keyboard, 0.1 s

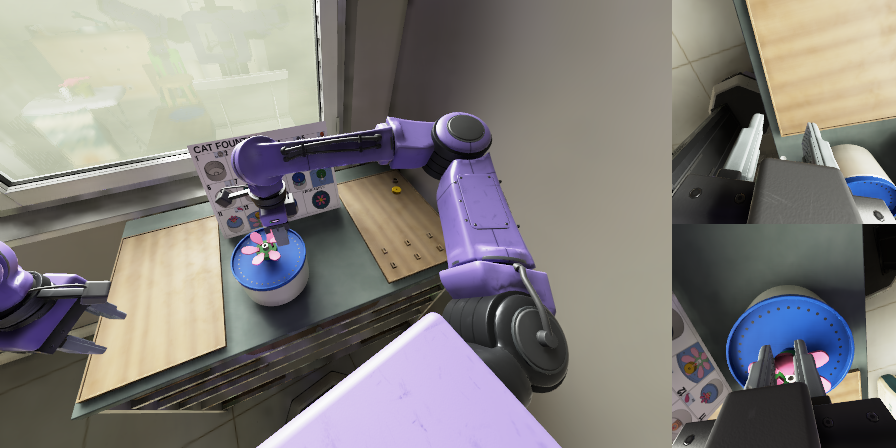R -131 434 326, 0 100 0, 28 0 -96, 23. L -401 415 106, 0 100 0, 2 0 100, 44. Base. Head -32 50. Camera 612, 0 77 64, 100 0 0

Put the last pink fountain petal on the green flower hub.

R> x23
